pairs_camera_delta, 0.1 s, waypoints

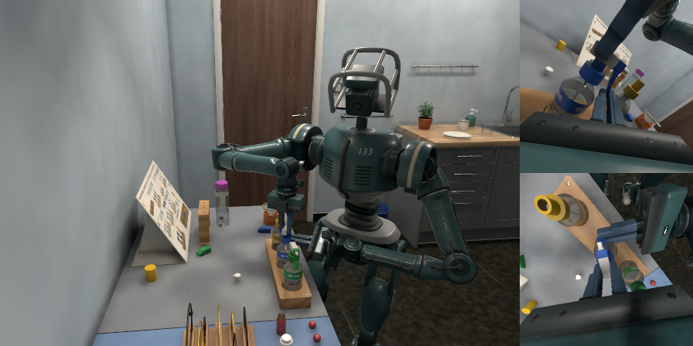R 84 182 1222, 0 95 33, 92 12 -37, 15. L 108 223 1279, -92 -12 38, 36 -68 64, 4. Base. Camera 753, 1 -94 -33

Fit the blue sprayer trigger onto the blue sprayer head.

R: position x=+0 y=+0 z=+1 rotation rx=-0.2 ry=-0.2 rz=+0.2 grip=-15 | L: position x=-1 y=+1 z=-2 rotation rx=+0.3 ry=-0.3 rz=-0.6 grip=+12 | base forward=+0 left=+0 turn_left=+0.0
